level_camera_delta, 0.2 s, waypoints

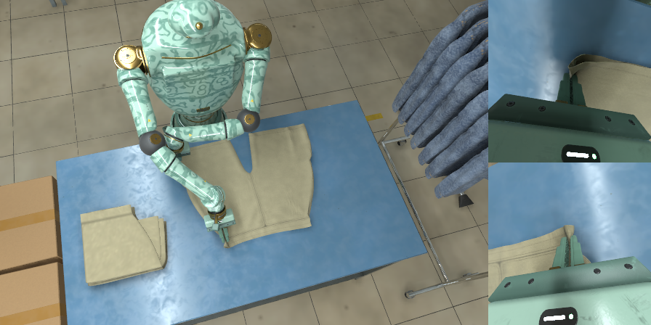R 8 1479 354, 23 80 -55, -96 8 -28, 6. L -206 1479 690, -6 100 -1, 96 6 28, 2. Base. Camera 1497, 5 91 42, 100 -6 0

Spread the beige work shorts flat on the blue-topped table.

R498504499501500500501 L500501500500500500498 B500500500
